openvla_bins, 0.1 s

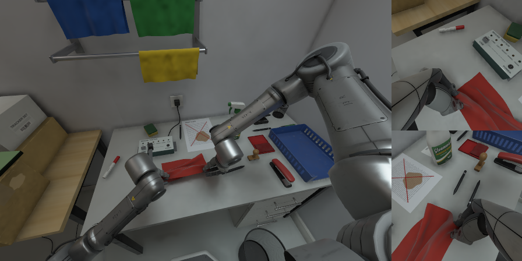R 49 184 680, -68 48 56, 71 23 67, 0, tips 18 46 135, 25 55 136, 7 50 135, -11 52 132. L -138 210 652, 59 30 75, 79 -44 -44, 0, tips 17 -43 135, 26 -52 135, 7 -51 135, -11 -51 132. Base. Head -11 43. Camera 1413, 0 -73 -68

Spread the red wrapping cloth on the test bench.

129 136 128 125 128 126 0 128 128 128 128 128 128 128 128 128 128 128 128 129 136 128 125 129 128 0 128 128 128 128 128 128 128 128 128 128 128 128 128 128 128 128 128
